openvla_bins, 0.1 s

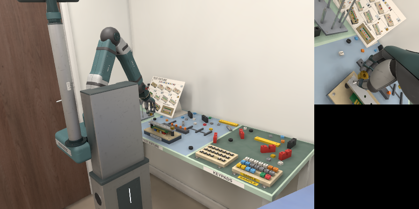R -44 59 1589, 6 95 30, 56 -28 78, 18, tips 15 29 124, 24 61 126, 7 62 125. Base. Camera 1518, -6 -95 -30

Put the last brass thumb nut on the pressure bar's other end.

128 128 128 128 128 128 8 128 128 128 128 128 128 128 128 128 128 128 128
